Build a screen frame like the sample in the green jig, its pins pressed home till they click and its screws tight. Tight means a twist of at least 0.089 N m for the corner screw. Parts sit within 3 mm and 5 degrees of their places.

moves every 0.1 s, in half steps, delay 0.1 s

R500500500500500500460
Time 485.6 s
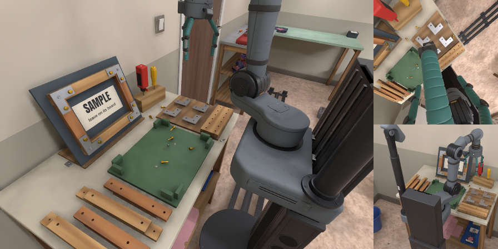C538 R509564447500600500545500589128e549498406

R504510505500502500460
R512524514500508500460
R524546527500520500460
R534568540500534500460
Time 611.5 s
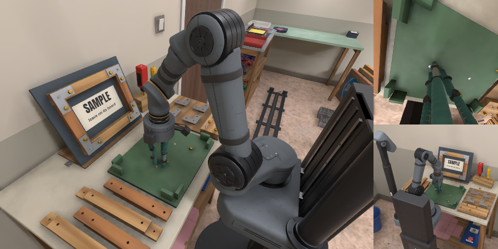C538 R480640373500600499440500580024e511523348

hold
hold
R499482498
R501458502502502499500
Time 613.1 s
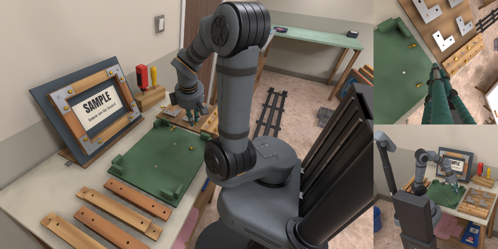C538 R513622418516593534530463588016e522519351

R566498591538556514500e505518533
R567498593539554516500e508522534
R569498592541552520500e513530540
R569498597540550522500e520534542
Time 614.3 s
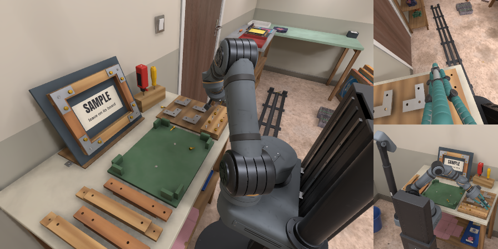C538 R552627472534565568592462490016e532542377

hold
R500504500
hold
hold
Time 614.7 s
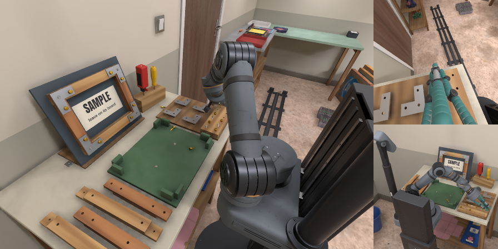C538 R552629473534564568592463489016e532543378

hold
R504504500e500496504
R507506501e499498509
R503510501e499500507
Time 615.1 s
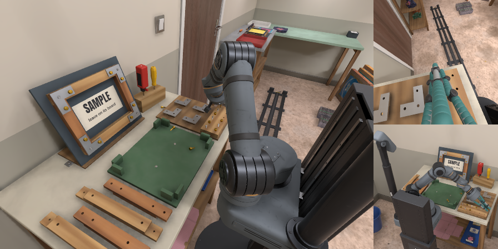C538 R553630473535564568592463489016e532543379

R499508498
R497504493
R496500491
R494498492
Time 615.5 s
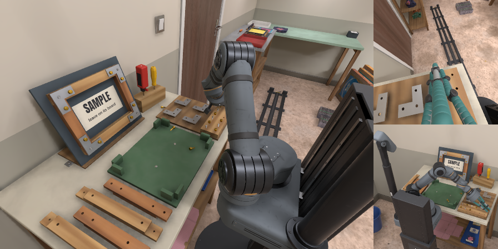C538 R553631472534564568592463489016e532543379

R494502490
R496502491
R497502493
R497506493e496496502
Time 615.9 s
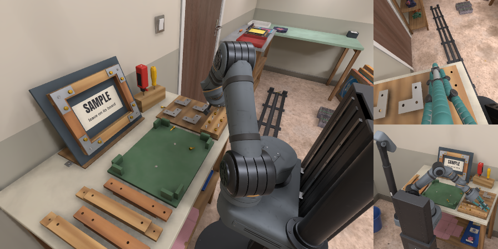C538 R552631470534564568592463489016e531543378

R498508494e495494504
hold
R499502498
hold
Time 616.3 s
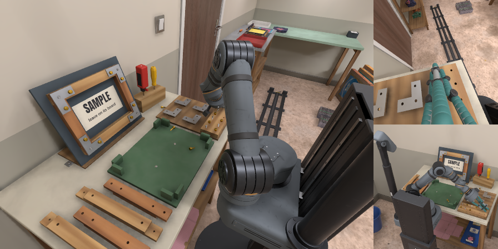C538 R551633470534564568592463489016e531543379

hold
hold
R499500498500500500510
hold
